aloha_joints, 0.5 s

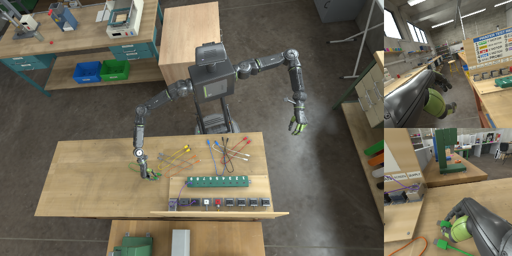R joints 16 78 -37 63 141 -26 -10, 489 -591 45, 40 53 -75, 80 -60 -1, 4, tips 15 32 124, 16 59 126, 6 44 64, -9 41 57, -21 41 52. L joints 84 93 -93 108 121 -13 -11, 501 381 228, 43 -45 -78, -88 0 -48, 34, tips 15 -22 124, 24 -71 125, 6 -71 125, -10 -40 66, -21 -39 59. Torso joints 464. Base. Camera 929 -197 1492, -46 -2 -89, 24 96 -15
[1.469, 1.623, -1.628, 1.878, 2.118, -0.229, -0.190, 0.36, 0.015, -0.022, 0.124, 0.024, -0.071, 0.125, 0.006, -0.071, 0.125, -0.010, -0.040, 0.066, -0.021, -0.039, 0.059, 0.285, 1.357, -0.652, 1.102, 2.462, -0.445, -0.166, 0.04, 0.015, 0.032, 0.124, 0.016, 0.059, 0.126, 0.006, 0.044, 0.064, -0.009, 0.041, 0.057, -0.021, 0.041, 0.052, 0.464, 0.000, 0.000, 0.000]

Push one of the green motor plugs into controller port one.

[1.469, 1.623, -1.628, 1.878, 2.118, -0.229, -0.190, 0.36, 0.015, -0.022, 0.124, 0.024, -0.070, 0.125, 0.006, -0.071, 0.125, -0.010, -0.040, 0.066, -0.021, -0.039, 0.059, 0.293, 1.353, -0.654, 1.094, 2.456, -0.452, -0.164, 0.00, 0.016, 0.042, 0.122, 0.017, 0.049, 0.123, 0.006, 0.045, 0.063, -0.010, 0.043, 0.057, -0.021, 0.042, 0.051, 0.464, 0.000, 0.000, 0.000]
